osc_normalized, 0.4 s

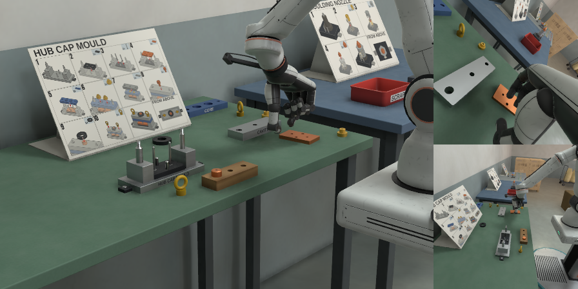R 538 -117 39, -5 -1 -100, 14 -99 0, 32, tips 22 29 160, 22 104 161, 9 62 105, -14 57 94, -30 56 84. Base. Camera -550 1365 608, 63 -71 -32, -75 -67 -1

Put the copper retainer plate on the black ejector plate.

[-0.042, -0.299, -0.060, -0.001, 0.013, -0.092, 0.52, 0.000, 0.000, 0.000, 0.000, 0.000, 0.000, 0.000, 0.000, 0.000, 0.000, 0.000, 0.000, 0.000, 0.000, 0.000, 0.000, 0.000, 0.000]
